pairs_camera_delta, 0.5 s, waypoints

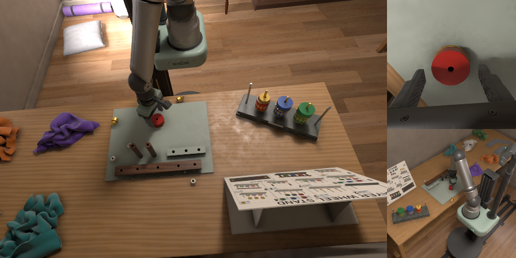R -156 -51 917, 7 46 88, -41 82 -40, 72. Base. Camera 833, -6 -47 -88

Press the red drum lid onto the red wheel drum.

position x=+3 y=+14 z=+29 rotation rx=-0.4 ry=+0.0 rz=+0.1 | base forward=+0 left=+0 turn_left=+0.0
